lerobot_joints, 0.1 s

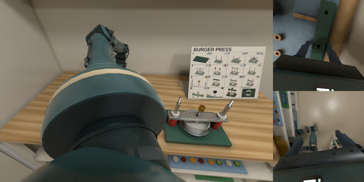R joints -9 120 31 128 -55 86 -132, 307 -281 263, 0 0 -100, 0 -100 0, 110. L joints -5 100 -49 46 -56 65 102, 141 805 34, -22 10 -97, 39 92 0, 60. Torso joints 424. Base. Head 72 39. Camera 55 81 483, 23 74 -64, 95 -30 0
{"right_j1.pos": -8.9, "right_j2.pos": 120.1, "right_j3.pos": 30.8, "right_j4.pos": 128.2, "right_j5.pos": -54.6, "right_j6.pos": 86.1, "right_j7.pos": -132.4, "right_grip.pos": 100, "left_j1.pos": -5.3, "left_j2.pos": 100.0, "left_j3.pos": -48.9, "left_j4.pos": 45.6, "left_j5.pos": -55.6, "left_j6.pos": 65.4, "left_j7.pos": 102.5, "left_grip.pos": 54, "t1.pos": 424.5, "forward.pos": 0.0, "left.pos": 0.0, "turn_left.pos": 0.0, "pan.pos": 72.4, "tilt.pos": 39.4}

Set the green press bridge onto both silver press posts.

{"right_j1.pos": -8.9, "right_j2.pos": 120.2, "right_j3.pos": 30.8, "right_j4.pos": 128.2, "right_j5.pos": -54.6, "right_j6.pos": 86.1, "right_j7.pos": -132.4, "right_grip.pos": 100, "left_j1.pos": -5.3, "left_j2.pos": 100.0, "left_j3.pos": -48.8, "left_j4.pos": 45.5, "left_j5.pos": -55.7, "left_j6.pos": 65.4, "left_j7.pos": 102.5, "left_grip.pos": 54, "t1.pos": 424.5, "forward.pos": 0.0, "left.pos": 0.0, "turn_left.pos": 0.0, "pan.pos": 72.4, "tilt.pos": 39.4}
